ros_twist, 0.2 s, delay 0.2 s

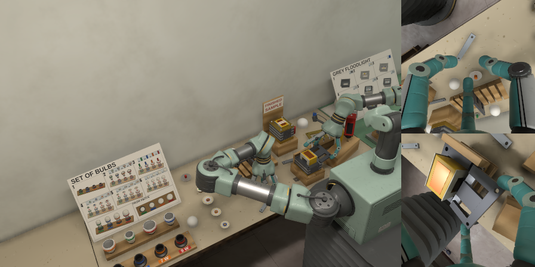R 449 -153 131, 0 50 -87, 0 -87 -50, 137, tips 0 -112 126, 53 24 147, -53 24 147. L 389 198 150, 0 0 -100, 0 100 0, 38, tips 0 27 147, 23 -14 147, -23 -13 147. Base. Camera -520 795 1344, 72 -28 -63, -44 -89 -12

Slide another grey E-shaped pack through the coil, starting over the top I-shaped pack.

right_twist: {linear: {x: 0.000, y: -0.002, z: -0.002}, angular: {x: 0.00, y: 0.00, z: 0.00}}
right_gripper: {position: 0.122}
right_thumb: {thumb_x: 0.000, thumb_y: 0.000, thumb_z: 0.000}
right_index: {index_x: 0.000, index_y: 0.000, index_z: 0.000}
right_middle: {middle_x: 0.000, middle_y: 0.000, middle_z: 0.000}
left_twist: {linear: {x: 0.000, y: 0.000, z: 0.000}, angular: {x: 0.00, y: 0.00, z: 0.00}}
left_gripper: {position: 0.038}
left_thumb: {thumb_x: 0.000, thumb_y: 0.000, thumb_z: 0.000}
left_index: {index_x: 0.000, index_y: 0.000, index_z: 0.000}
left_middle: {middle_x: 0.000, middle_y: 0.000, middle_z: 0.000}
cmd_vel: {linear: {x: 0.000, y: 0.000}, angular: {z: 0.00}}
